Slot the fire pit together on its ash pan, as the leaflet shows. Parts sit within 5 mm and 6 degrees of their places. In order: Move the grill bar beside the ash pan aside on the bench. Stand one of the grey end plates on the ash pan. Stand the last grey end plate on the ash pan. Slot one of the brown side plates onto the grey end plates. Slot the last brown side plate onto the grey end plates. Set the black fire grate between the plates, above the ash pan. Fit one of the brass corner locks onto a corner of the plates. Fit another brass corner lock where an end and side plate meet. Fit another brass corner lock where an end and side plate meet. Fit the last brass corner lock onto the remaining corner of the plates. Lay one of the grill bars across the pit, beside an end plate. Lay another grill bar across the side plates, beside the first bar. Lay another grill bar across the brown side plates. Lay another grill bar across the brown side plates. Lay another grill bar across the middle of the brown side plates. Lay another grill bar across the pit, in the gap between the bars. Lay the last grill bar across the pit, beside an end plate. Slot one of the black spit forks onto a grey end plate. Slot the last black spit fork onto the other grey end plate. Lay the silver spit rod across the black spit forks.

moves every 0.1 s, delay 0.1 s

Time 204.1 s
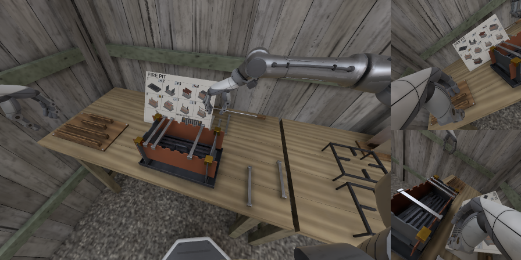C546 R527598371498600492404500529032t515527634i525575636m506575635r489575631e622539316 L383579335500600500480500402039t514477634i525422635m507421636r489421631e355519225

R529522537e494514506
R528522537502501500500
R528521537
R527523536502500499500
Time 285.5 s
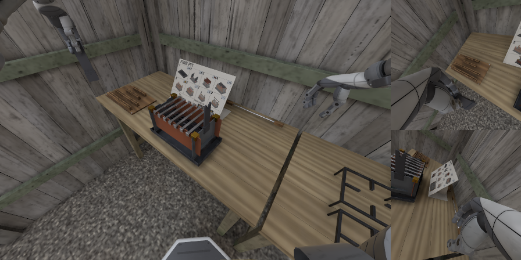C546 R608579347500600500469500595040t514523634i525579636m507579635r488579632e651521242 L388548405515594469540466415001t517457635i525440635m505441634r489435631e397521315

hold
hold
L511501497501499500500
L521504497502497501500
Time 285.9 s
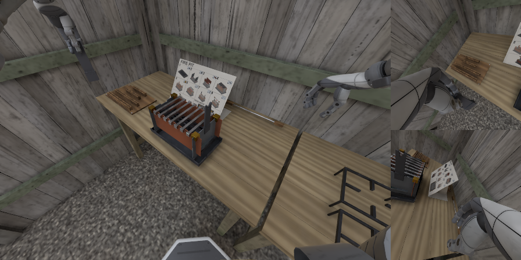C546 R608579347500600500469500595040t514523634i525579636m507579635r488579632e651521241 L389548405515594469540466415001t517457635i525440635m505441634r489435631e397521315

L532508496502495501500
L540509496503494501500
L547510497503493501500
L550510497503493501500e504505503
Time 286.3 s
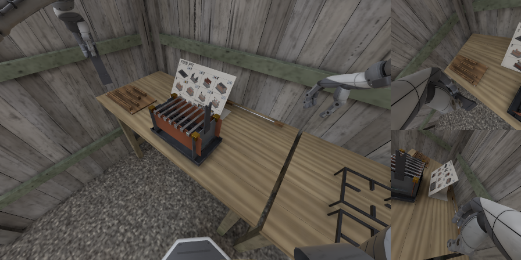C546 R609578347500600500469500595040t514523634i525579636m507579635r488579632e651521241 L404552405514596474547471417001t517457635i525440635m505441634r489435631e392524312

L551512497503493502500e509504507
L550512497503493502500e513502509
L549512497503493501500
L549511497503493501500
